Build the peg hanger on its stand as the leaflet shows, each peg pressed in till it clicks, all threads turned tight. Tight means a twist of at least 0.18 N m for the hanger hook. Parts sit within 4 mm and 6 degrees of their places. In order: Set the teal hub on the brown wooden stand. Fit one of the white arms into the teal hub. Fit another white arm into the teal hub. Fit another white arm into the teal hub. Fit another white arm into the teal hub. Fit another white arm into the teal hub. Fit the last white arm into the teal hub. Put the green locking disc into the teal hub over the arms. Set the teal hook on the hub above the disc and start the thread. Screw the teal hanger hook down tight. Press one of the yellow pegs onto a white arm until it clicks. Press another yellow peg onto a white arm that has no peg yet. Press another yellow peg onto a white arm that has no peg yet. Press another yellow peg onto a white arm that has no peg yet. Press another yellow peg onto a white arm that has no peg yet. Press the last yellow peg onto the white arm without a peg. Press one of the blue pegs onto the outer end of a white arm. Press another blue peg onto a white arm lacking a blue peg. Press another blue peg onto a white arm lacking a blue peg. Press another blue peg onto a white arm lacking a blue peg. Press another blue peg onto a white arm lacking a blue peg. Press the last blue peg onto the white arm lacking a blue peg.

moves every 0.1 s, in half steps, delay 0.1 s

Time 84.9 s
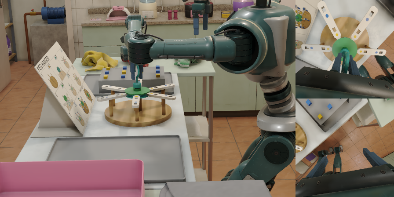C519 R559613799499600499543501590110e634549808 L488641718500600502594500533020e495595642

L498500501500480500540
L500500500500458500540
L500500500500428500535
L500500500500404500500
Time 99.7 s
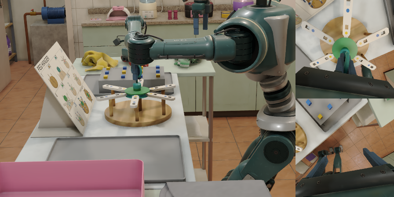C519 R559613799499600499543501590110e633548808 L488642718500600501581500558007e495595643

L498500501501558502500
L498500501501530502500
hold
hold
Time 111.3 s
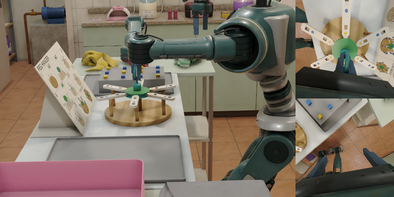C519 R559613799499600499543501590110e633548808 L488642718500600501404499526007e495595643

L500500500500504500500
L500500500500518500500
L500500500500534500500
L500500500500546500500
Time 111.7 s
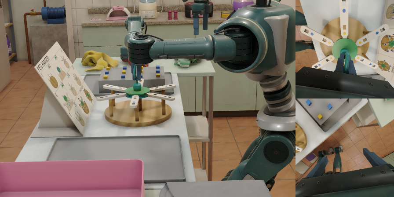C519 R559613799499600499543501590110e633548808 L488642718500600501408499539007e495595643

L500500500500556500500
L500500500500560500500
L500500500500560500500
L500500500500560500500
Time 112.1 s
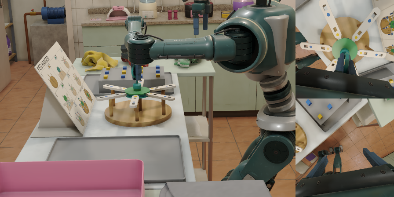C519 R559613799499600499543501590110e633548808 L488642718500600501432499573007e495595643

L500500500500560500500
L500500500500554500500
L500500500500544500500
L500500500500526500500
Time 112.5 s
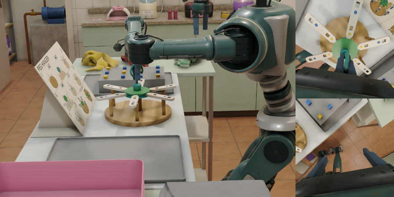C519 R559613799499600499543501590110e633548808 L488642718500600501463499593007e495596643

hold
hold
L500500500500496500500
L500500500500488500500
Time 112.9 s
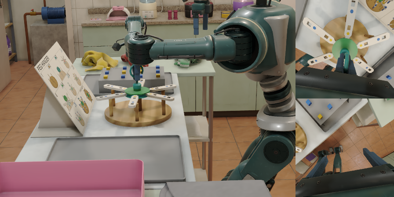C519 R559613799499600499543501590110e633548808 L488642718500600501465499594007e495596643

L500500500500482500500
L500500500500480500500
hold
L500500500500496500523
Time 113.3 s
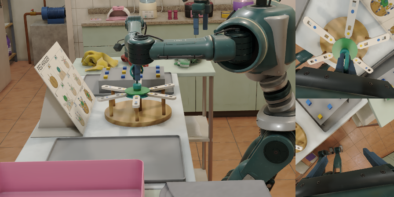C519 R559613799499600499543501590110e633548808 L488642718500600501454499589007e495596643

hold
hold
hold
L500498500
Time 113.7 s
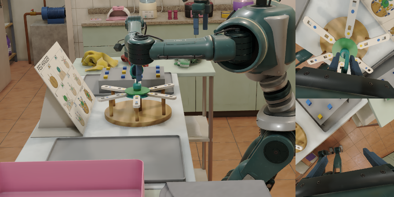C519 R559613799499600499543501590110e633548808 L488642718500600501454499589030e495596643

L500488500
L500472500
L500446500
L500426500
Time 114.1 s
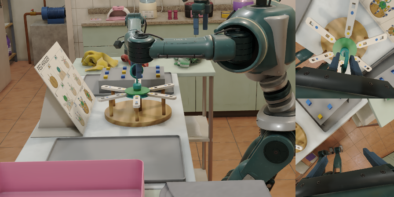C519 R559613799499600499543501590110e633548808 L488636718500600501454499589030e495593643

L503418498
L508422493e507446496
L522440478e508446479
L533462466e507466465
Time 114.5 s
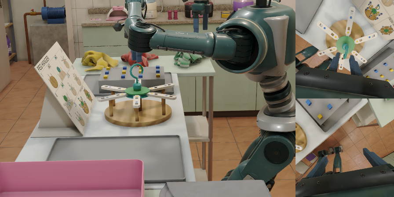C519 R559613799499600499543501590110e634549808 L490620716499600501454499589030e496583642

L533480466
L523490477
L512496488
hold
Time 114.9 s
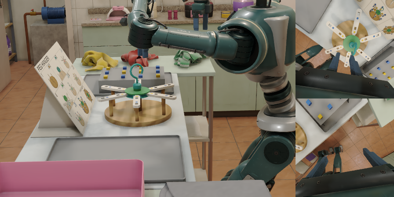C519 R559613799499600499543501590110e634549808 L496617711499600501454499589030e497581637

hold
hold
B500499503
B500497510
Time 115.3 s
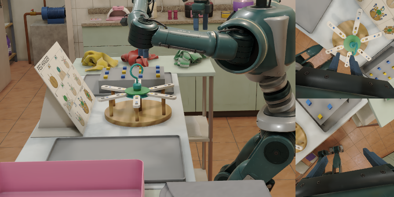C519 R559613799499600499542501591110e633549808 L496617710500600501454499589030e497581637

B500494522
B500491534
B500488544
B500485554
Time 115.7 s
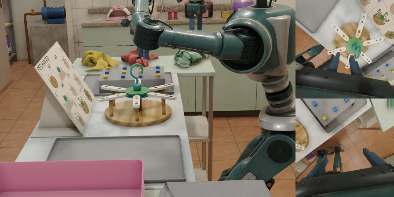C519 R550613798500600499534501594110e624549813 L496617703500600501446499584030e504581630

B500482562
B500480569
B501479574
B501479577
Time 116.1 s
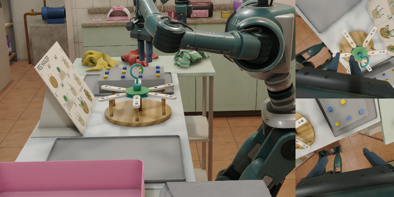C519 R533613791500600499514501599110e602549822 L499617688499600501430499572030e521581618

B501479578
B501479578
B501478577
B500479573
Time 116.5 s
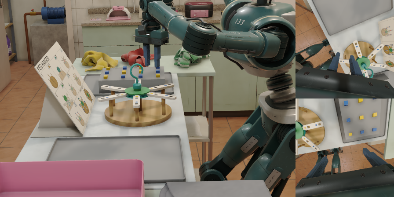C519 R514613780500600499491501600110e574549825 L505617671499600501415499553030e544581608

B500481567
B500484560
B500486551
B500488542
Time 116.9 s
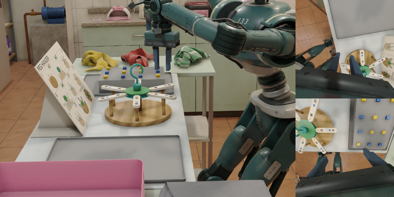C519 R503613768500600499473501596110e553549823 L513617659499600501407499537030e563581604

B500491532
B500495521
hold
hold
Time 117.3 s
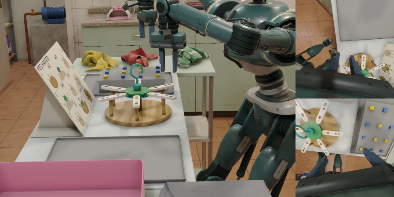C519 R499613763500600499466501594110e545549822 L517617655499600500405499531030e570581604

hold
hold
hold
hold
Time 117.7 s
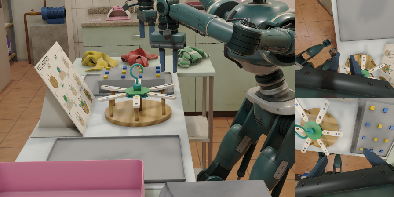C519 R499613763500600499466501594110e546549822 L517617655499600500405499531030e570581604

R501500502
R500498507500504500500
R498498513501510502500
R498496520501514502500
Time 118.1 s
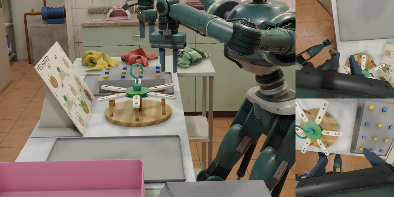C519 R499613764500600499470501595110e547549823 L517617655499600500405499531030e570581604

R500494528502518503500
R502494534502524503500e525502515
R502494538502528503500e529502517
R504496545502532503500e530506522
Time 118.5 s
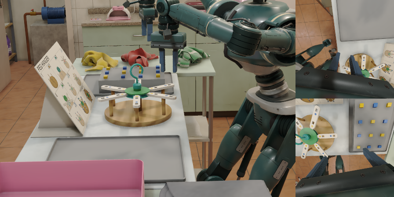C519 R499611771497600501486499599110e551550826 L517617655499600500405499531030e570581604

R507498550502536503500e532512525
R508498551499538503500e534516526
R510500552499542503500e537520527
R513502553499544503500e537524527
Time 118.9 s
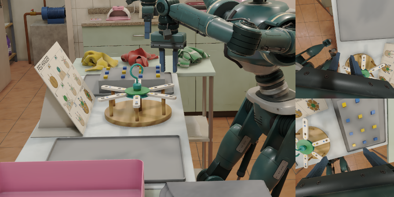C519 R501611783495600501515499599110e559554832 L517617655499600500405499531030e570581604

R515508552498546501500e535528528
R517512548497546499500e534532529
R519514542497546499500e531536528
R518518538496546500500e528542527
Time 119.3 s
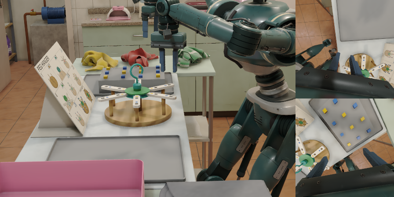C519 R504613793495600500548502588110e566561839 L517617655499600500405499531030e570581604

R518522534495546499500e524546525
R518526526495546496500e518548522
R517526520495544496500e511550519
R514526512495540496500e509550518
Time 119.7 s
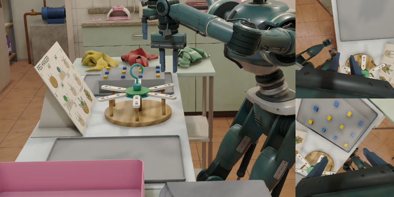C519 R508619799497600497575504566110e571572844 L517617655499600500405499531030e570581604

R514528508495538496500e501550513
R511528503497536495500e498550513
R508526498498534497500e494546509
R506524494500532496500e491544508
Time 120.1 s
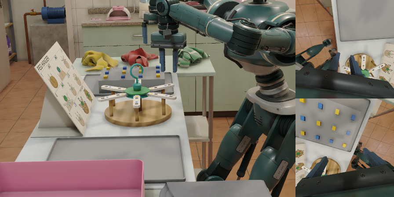C519 R510625800499600495590503543110e571582846 L517617655499600500405499531030e570581604

R504522491500530496500e487540506
R502518487501528497500e483538503
R501516486502526499500e481530500
R502514487503522498500e480524498
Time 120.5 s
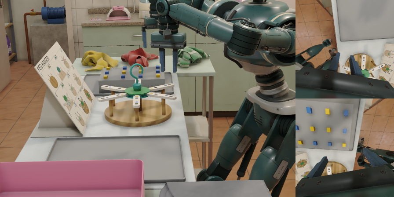C519 R511629798500600495597501523110e568590847 L517617655499600500405499531030e570581604

R500510488503520498500e478526499
R498508489502518499500e480524498
R496506489503516501500e482514497
R497506490504516500500e486506499
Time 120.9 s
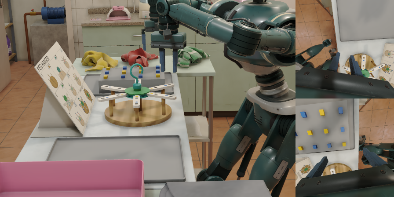C519 R511631795501600497600500509110e564594846 L517617656499600500405499531030e570581604

R498504492504514500500e485506498
R499502494503510501500e487506498
R499500494503508501500
R500500496501506502500
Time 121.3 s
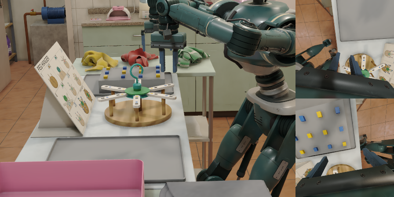C519 R510631794501600499600499500110e561595846 L517617655499600500405499531030e570581604

R499500498
R500500500501502502500
hold
hold
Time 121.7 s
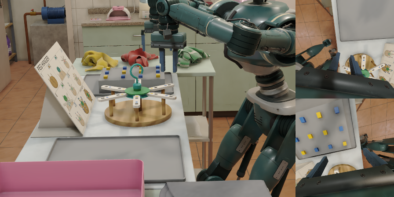C519 R510631794500600500600500498110e561595846 L517617655499600500405499531030e570581604

hold
R500512500500500500460e505488501
R500526500500498500460
R500550500499498498460
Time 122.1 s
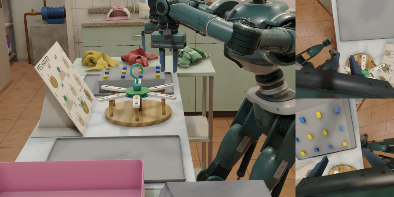C519 R510634793500600500600500499099e562594846 L517617656499600500405499531030e570580604

R500570500499500498460
R500580500500500500460
R502576499500500500460
R502556499500500500460
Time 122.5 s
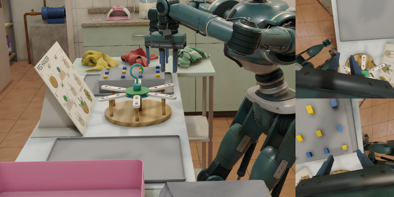C519 R510650794501600500600499499063e563593846 L517617655499600500405499531030e570580604

R500534500
R500516500
hold
hold
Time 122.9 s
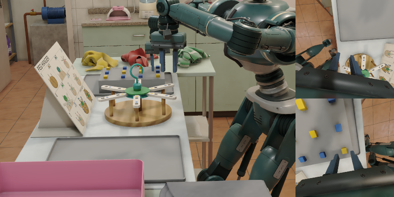C519 R510655794501600500600499499032e563593846 L517617655499600500405499531030e570580604

hold
R500514504
R500528507
R499534505
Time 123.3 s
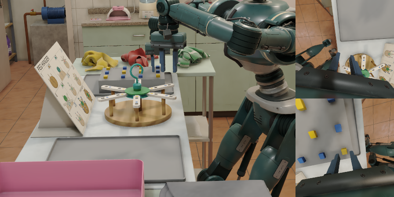C519 R510658794501600500600499499032e563593846 L517617655499600500405499531030e570580604

R499530503
R501518502
R500506500498500501468
hold
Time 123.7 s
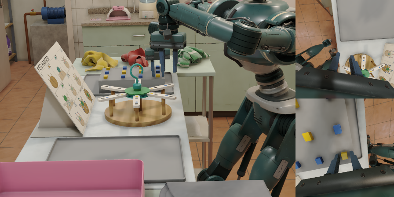C519 R510662795500600500600500499026e563593846 L517617655499600500405499531030e570580604

hold
hold
R500498500
R500486500
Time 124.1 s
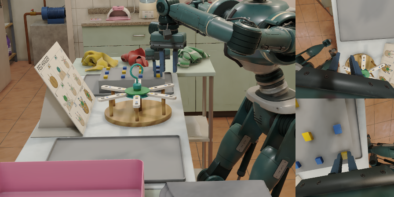C519 R510662795500600500600500499017e563593846 L517617655499600500405499531030e570580604

R498468501
R498442501
R500420500502502499500
R498422492502514499500
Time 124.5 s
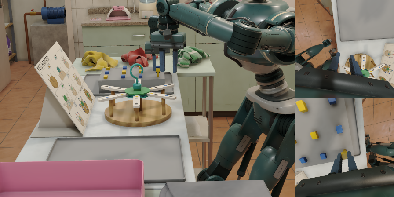C519 R510650795500600500600500498017e564592846 L517617655499600500405499531030e570580604

R494438483500528500500
R487460466500552500500
R480478451500576500500
R478488443501588502500
